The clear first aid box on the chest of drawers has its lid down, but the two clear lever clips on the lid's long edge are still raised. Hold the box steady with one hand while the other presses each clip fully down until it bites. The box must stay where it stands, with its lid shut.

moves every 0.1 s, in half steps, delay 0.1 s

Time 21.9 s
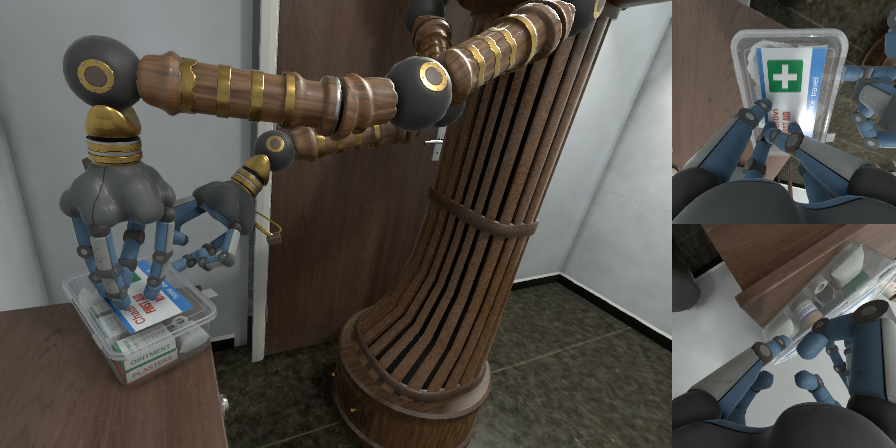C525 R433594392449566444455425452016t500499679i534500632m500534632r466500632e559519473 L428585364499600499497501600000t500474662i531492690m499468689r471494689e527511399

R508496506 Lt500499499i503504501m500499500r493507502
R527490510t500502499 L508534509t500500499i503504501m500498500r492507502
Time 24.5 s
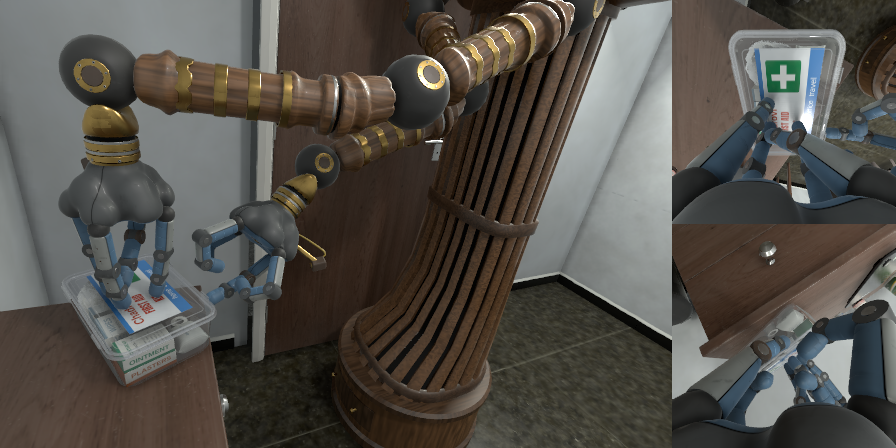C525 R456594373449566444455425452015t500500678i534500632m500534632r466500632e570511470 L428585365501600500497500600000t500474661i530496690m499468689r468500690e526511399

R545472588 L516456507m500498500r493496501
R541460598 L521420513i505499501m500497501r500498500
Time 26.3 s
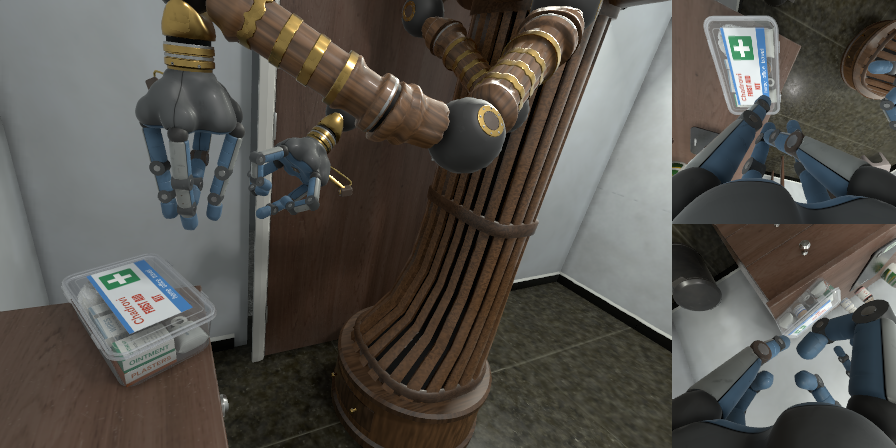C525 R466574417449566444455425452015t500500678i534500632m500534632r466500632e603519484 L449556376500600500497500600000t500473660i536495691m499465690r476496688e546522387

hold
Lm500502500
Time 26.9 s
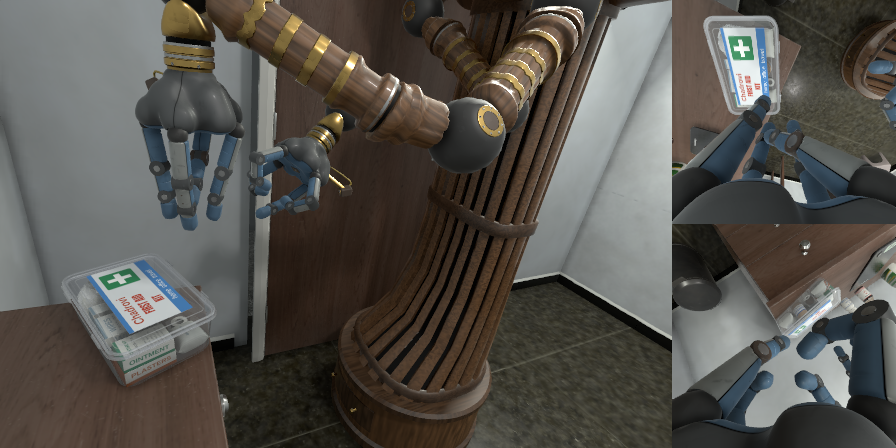C525 R466574417449566444455425452015t500500678i534500632m500534632r466500632e603519484 L449556376500600500497500600000t500473661i536495691m499465690r476496688e546522387

Lm500502499
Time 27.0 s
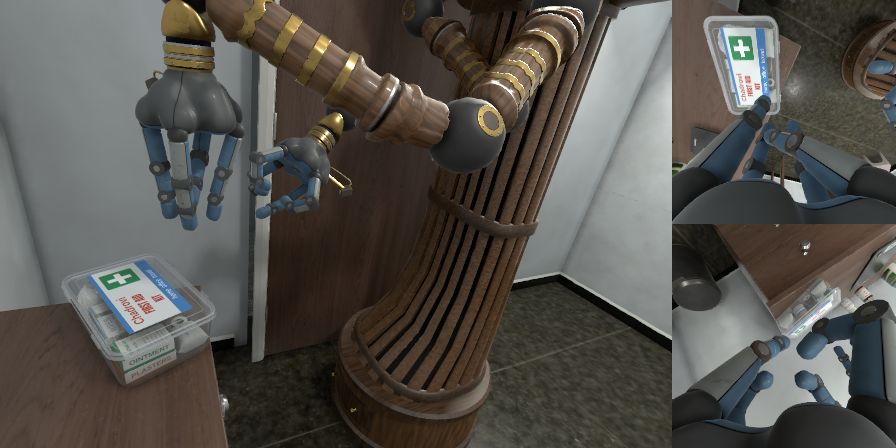C525 R466574417449566444455425452015t500500678i534500632m500534632r466500632e603519484 L449556376500600500497500600000t500473661i536495691m499465690r476496688e546522387

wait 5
Lt500499499m500502500
hold
hold
Lm500502500
hold
hold
Lm500504499
hold
hold
Lm500503500
Lm500502500
Lm500503500
Lm500505499
done
